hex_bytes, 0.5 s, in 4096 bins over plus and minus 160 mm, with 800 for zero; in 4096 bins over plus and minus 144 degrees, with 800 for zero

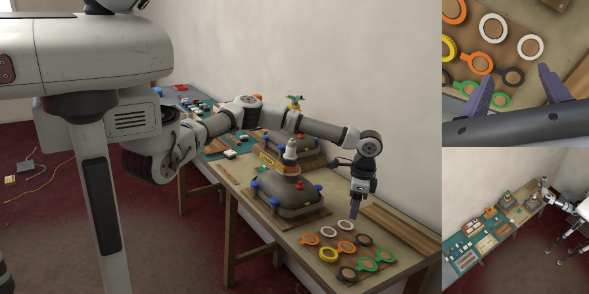R 424 585 798, 0 100 -1, 40 1 92, 62. Base. Camera 1470, 1 43 90, 100 -2 0

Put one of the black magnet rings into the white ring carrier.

5E571DA068038047C66EA800800800
